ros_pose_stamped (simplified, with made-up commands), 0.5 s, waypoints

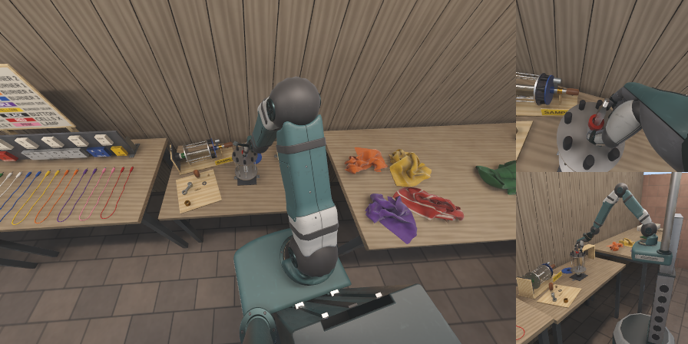R 621 58 249, 17 36 -92, 90 -43 0, 24, tips 15 20 124, 15 74 126, 7 43 74. Camera 10 154 926, 56 -15 -82, -26 -96 0
pose: {position: {x: 0.6212, y: 0.0577, z: 0.2490}, orientation: {x: -0.827, y: -0.523, z: -0.173, w: 0.109}}
gripper: {position: 0.0238}
thumb: {thumb_x: 0.0147, thumb_y: 0.0197, thumb_z: 0.1242}
index: {index_x: 0.0152, index_y: 0.0737, index_z: 0.1256}
middle: {middle_x: 0.0065, middle_y: 0.0434, middle_z: 0.0736}

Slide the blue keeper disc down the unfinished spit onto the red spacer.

pose: {position: {x: 0.6103, y: -0.0151, z: 0.2865}, orientation: {x: -0.858, y: -0.482, z: -0.140, w: 0.107}}
gripper: {position: 0.0257}
thumb: {thumb_x: 0.0147, thumb_y: 0.0187, thumb_z: 0.1242}
index: {index_x: 0.0152, index_y: 0.0757, index_z: 0.1256}
middle: {middle_x: 0.0065, middle_y: 0.0432, middle_z: 0.0730}
